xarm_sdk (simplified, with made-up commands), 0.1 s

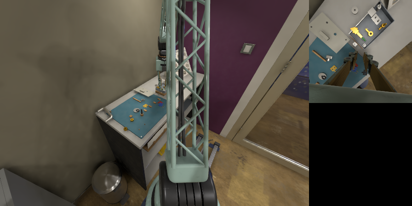R 479 -580 101, 0 -4 -100, -80 -59 2, 26. Head -53 39. Camera 31 142 618, 46 -62 -63, -80 -60 0
arm.set_servo_cartesian([479.0, -579.8, 101.3, 178.9, -1.7, -53.5])
arm.set_gripper_position(125)
head.move(-53.2, 39.3)

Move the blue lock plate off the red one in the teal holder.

arm.set_servo_cartesian([455.9, -524.4, 90.2, 179.0, -0.2, -59.7])
head.move(-53.1, 39.2)
